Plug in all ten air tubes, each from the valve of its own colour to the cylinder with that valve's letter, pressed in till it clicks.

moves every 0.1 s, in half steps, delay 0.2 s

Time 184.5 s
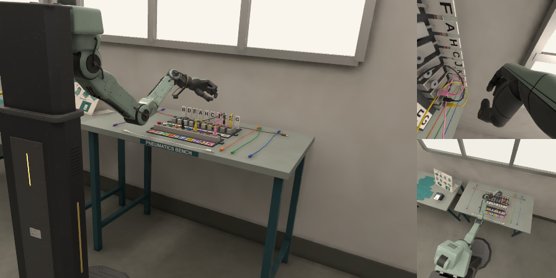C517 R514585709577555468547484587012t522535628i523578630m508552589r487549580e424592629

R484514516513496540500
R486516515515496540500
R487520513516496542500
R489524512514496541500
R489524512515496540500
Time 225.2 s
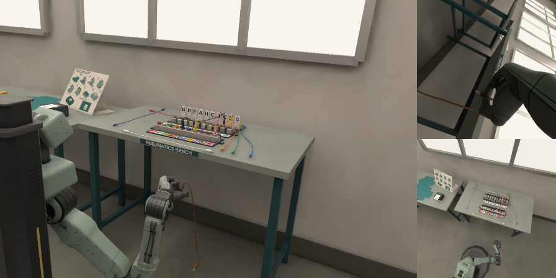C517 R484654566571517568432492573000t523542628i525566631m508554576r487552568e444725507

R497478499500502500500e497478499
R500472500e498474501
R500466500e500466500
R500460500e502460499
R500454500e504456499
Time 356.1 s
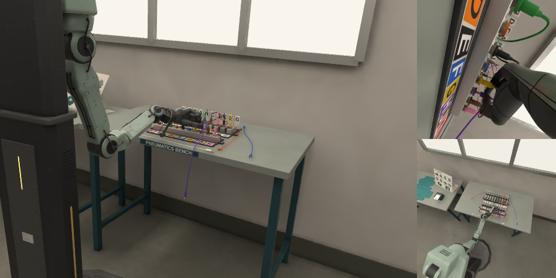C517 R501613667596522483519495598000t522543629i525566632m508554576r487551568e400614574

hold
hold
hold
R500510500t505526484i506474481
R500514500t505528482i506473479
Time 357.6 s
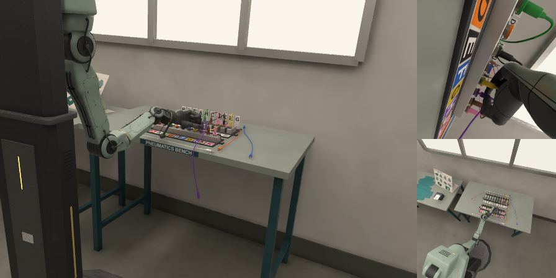C517 R501615667596522483519494598000t520543629i524566632m508555577r487551568e400614574

R498504501t506527483i506474480
R498500501t505524485i505476482m500499500r500500501
Rt503513492i502488490m500498505r500498505
Rt501500498i499503497m500498509r500497509
Rt501495499i499509498m500498510r500500508
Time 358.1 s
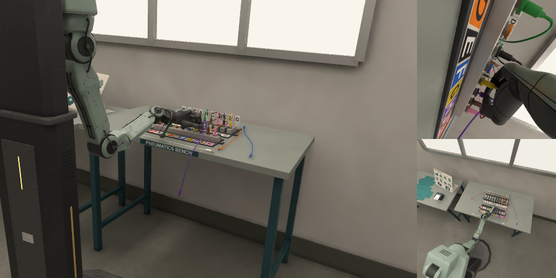C517 R501614667596522483519495598000t521543629i524566632m508554578r487551569e400614574

Rt501495500i499509499m500500508r500499507
R500504500t500495501
Rt500498501i500502501m499501505
hold
R503500498505502504500t500501500i500499500
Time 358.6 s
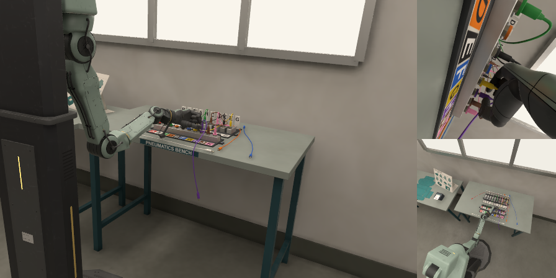C517 R501614667596521483518495598008t522537629i524576630m508552589r487548579e399614573

R505492497515506512500
R507486496520506515500m500501500
R507482496521506517500m500500499
R505484497516506513500m500500498
R502492499509502506500
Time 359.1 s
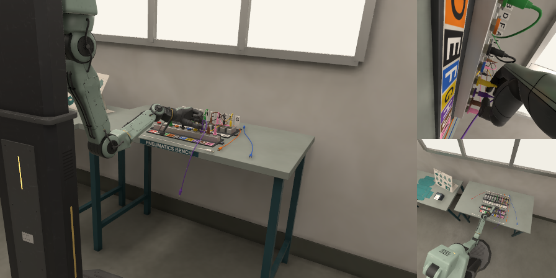C517 R502612666593534483524484596007t522538629i524575631m507553592r487548579e400614574

hold
hold
Rt500502500i500497500
Rt500504500i500495500
hold
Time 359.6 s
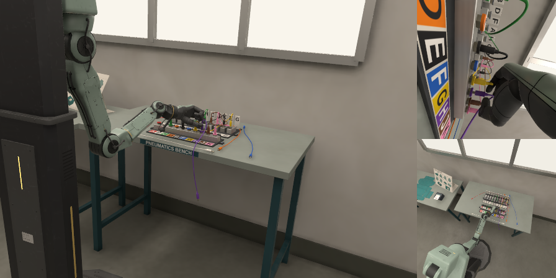C517 R502611666591537484525480595005t522539629i524573631m508553590r487548579e401614574

Rt500503500i501495500
Rt500503500i501495500
Ri501495500
Rt500499500i500499500
Rt501506496i501494496m500500498r500500499
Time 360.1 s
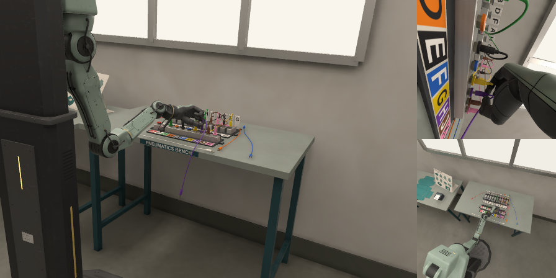C517 R502611666591537484525480595000t522543629i525568631m508552590r487548579e401614574

Rt502515492i503486491m500499496r500500496
Rt503521488i504481487
R500502500t504520489i504482489m500500496r500500496
R500508500t504520489i504482489m500500496r500500497
R500512500m500500496r500500497
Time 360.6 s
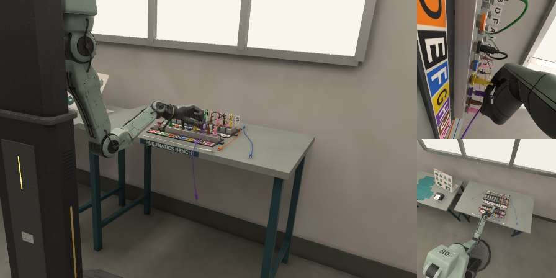C517 R502611666591537484525480595000t522546627i525564629m508552586r487548575e401614574

R500514500t504520488i504481488m500500496r500501497
R501518497m500500496r500501497
R501522497m500500496r500501497
R501524497
R501528497m500501497r500501498
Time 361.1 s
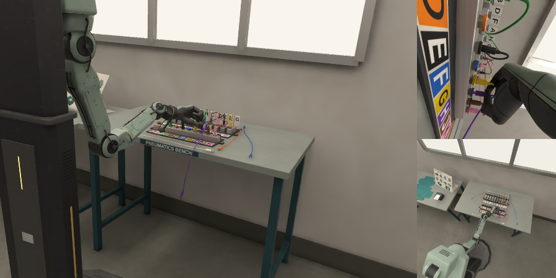C517 R502612666592537484525479595000t520546627i525565629m508552579r487549570e401614574

R501532497
R502534496
R501538494m500501499r499502499
R501540494
R501536497
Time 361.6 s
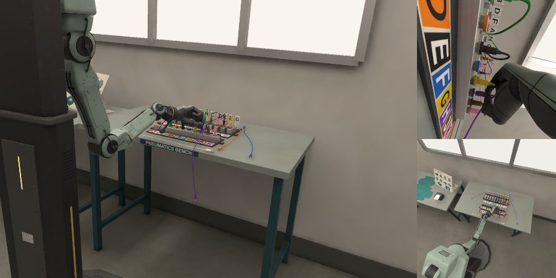C517 R502613666592537484525479595000t519547627i525565629m508553576r487551568e400614574

hold
hold
R499518496
R499504496t506519489
R499502496t505512493i503487492m500499503r501498502
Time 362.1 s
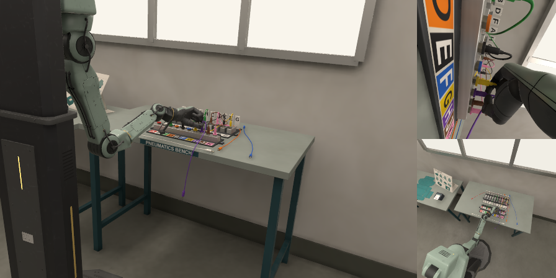C517 R502613666591537484525479594000t520547627i525565629m508554576r486552568e401614574

Rt503500499i500501498m500499507r501497508
Rt502490502i499510501m500499511r500499508
Rt502489502i499511501m500500506r500498508
Rt501488502i498510501r500499506
Rt500496501i499504501m500500503
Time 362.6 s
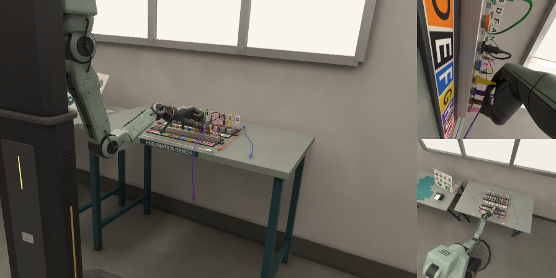C517 R502614665591537484525480595007t522538629i524575630m508553585r486549577e400614573

Rm500500505
R498498501t500500499m500500503
R492496503t500499500m500500502
R483492504t500499500
R476482504i500500499
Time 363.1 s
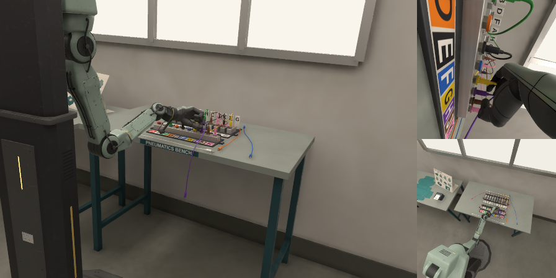C517 R501613666591537484525480595011t522535628i523578631m508552589r487549580e400614573

R472474505
R465470505
R460468505
R457466508
R460470508
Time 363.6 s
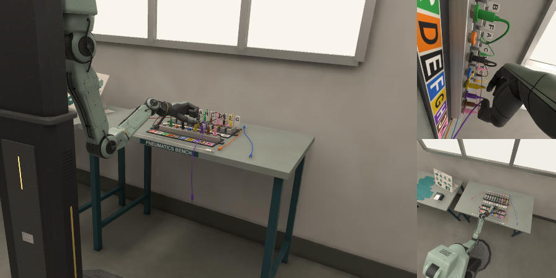C517 R492606667591537484525480595011t522534629i523578630m508552590r487549580e398615574

R475482505
R494494502
hold
hold
hold
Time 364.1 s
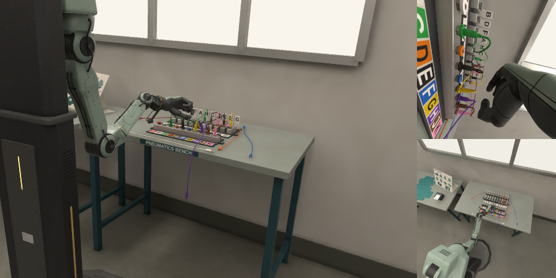C517 R487602668591537484525480595011t522534629i523578630m508552590r487549580e397614575

hold
hold
hold
hold
hold
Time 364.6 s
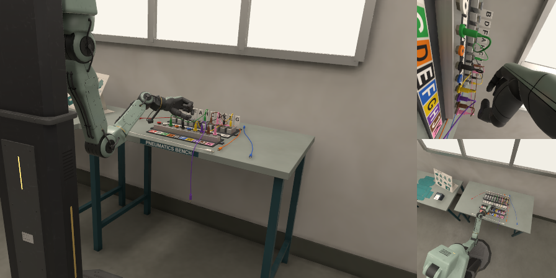C517 R487602668591537484525480595011t522534629i523578630m508552590r487549580e397614575

hold
hold
hold
hold
hold
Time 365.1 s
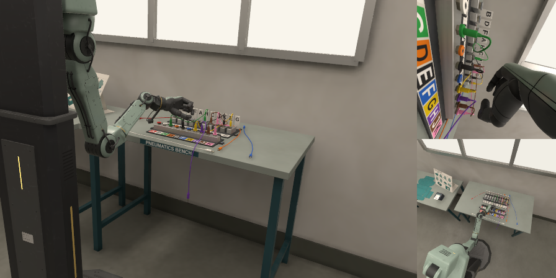C517 R487602668591537484525480595011t522534629i523578630m508552590r487549580e397614575

hold
hold
hold
hold
hold
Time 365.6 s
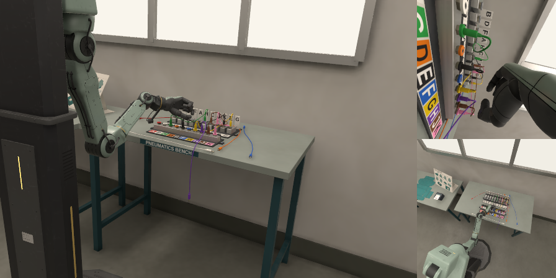C517 R487602668591537484525480595011t522534629i523578630m508552590r487549580e397614575

hold
hold
hold
hold
hold
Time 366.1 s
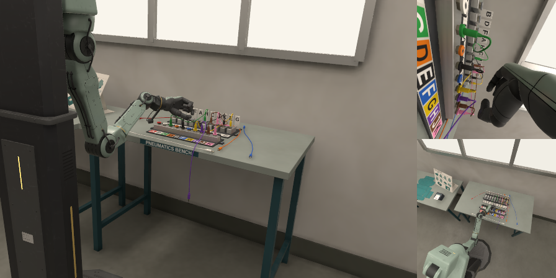C517 R487602668591537484525480595011t522534629i523578630m508552590r487549580e397614575

hold
R493502483497506499500t500498500i500502500
R485506464494512499500
R480508449493518497500
R476510439492522496500
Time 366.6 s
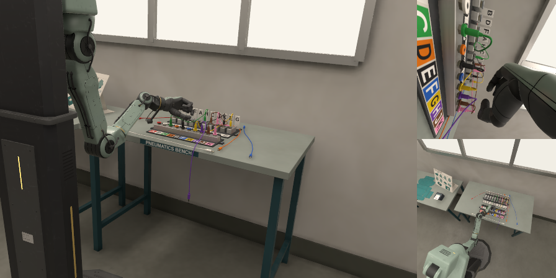C517 R485602664591536479529482594014t522533629i523579630m508552590r487549580e395615573

R471514428489524495500
R467518419488526496500
R460526406488526496500
R458532398491524497500
R458544396491524497500
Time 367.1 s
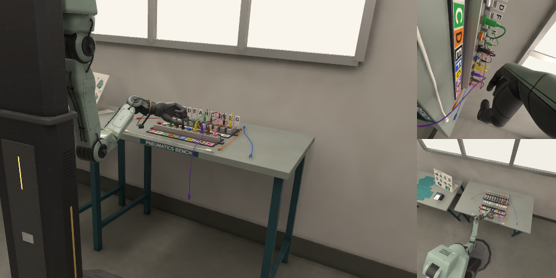C517 R476607642585530457548489587014t522533629i523580630m508552590r487549580e389618562

R460554399489522498500
R466570407490518500500
R470586416491516501500
R478602433493514500500
R488614450494510502500
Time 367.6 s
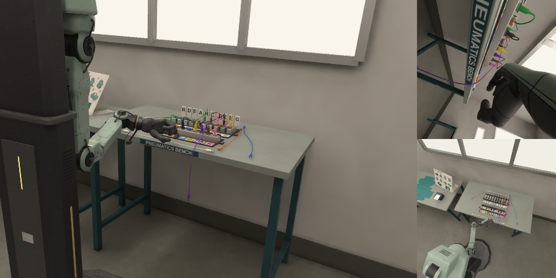C517 R466624615576525440562495578014t522533629i523580630m508552590r487549580e383618542

R499620470495506503500
R507622486498500504500
R517620500502494506500
R527614511504490507500
R532596526507488507500
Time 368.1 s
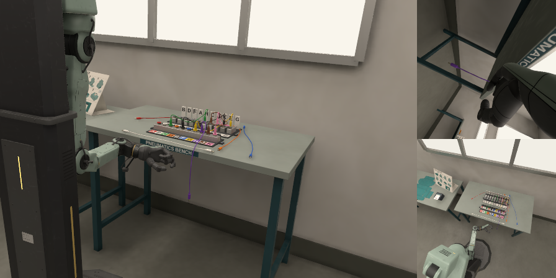C517 R466657607574524437565499576014t522533629i523580630m508552590r487549580e382618539

R537576537510488508500
R539554546511488509500
R538534549511488509500
R531520542510490508500
R522514529506494505500
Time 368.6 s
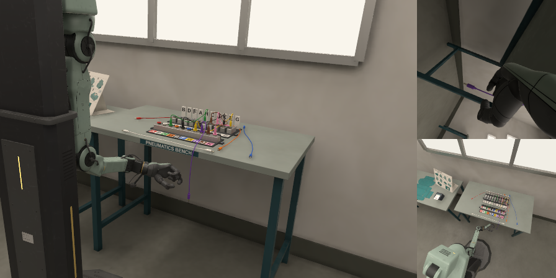C517 R477677619578534448556496582014t522533629i523580630m508552590r487549580e386619550

R514508517505496504500
R508504512
hold
hold
hold
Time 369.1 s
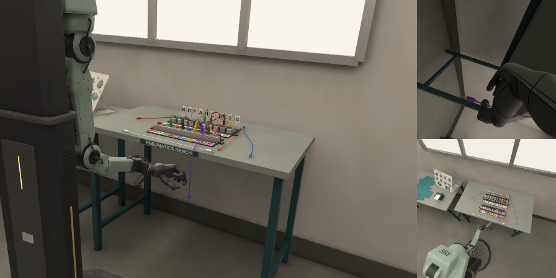C517 R480679623579537451555495584014t522533629i523580630m508552590r487549580e387618554

R508510494
R518522490
R521526488501498502500
R519526489
R518526488
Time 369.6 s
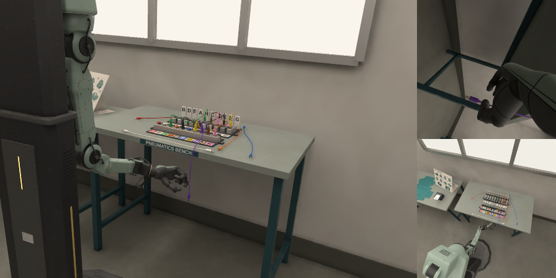C517 R483683621579538452554495584014t522533629i523580630m508552590r487549580e388618555

R518524488
R519516489t500501500i500499500
R519506489
R518502488
R518502488
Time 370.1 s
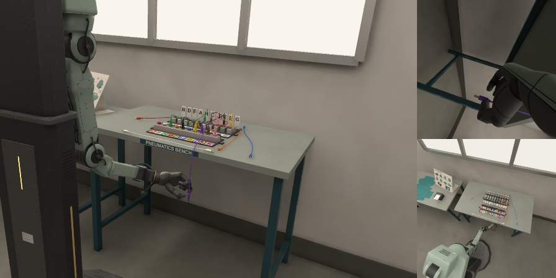C517 R489688618579538452554495584013t522533629i523579630m508552590r487549580e390618557

R520502487
R518502490
R510500493
hold
R500500500
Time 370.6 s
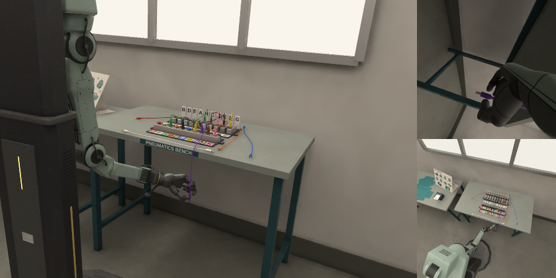C517 R493689615579538452554495584013t522534629i523579630m508552590r487549580e391618557

Rt500501500i500499500
Rt500502499i500498499m500500499r500500499
Rt501506498i501494498m500500497r500500497
Rt500502500i500498500m500501500r500500499
Rt500503501i500497502m500500501r500500501
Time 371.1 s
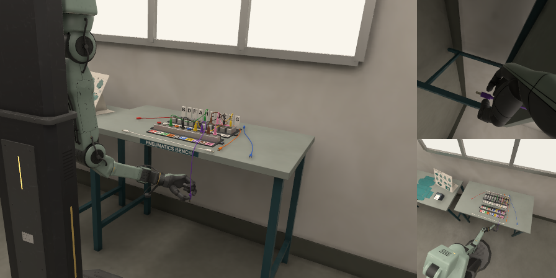C517 R493689615579538452554495584008t523537628i524575629m508552588r487549578e391618557

Ri500497502
Rt500502500i501496500
Rt500502500i501494500
Rt500503500i501495500
Ri500495500
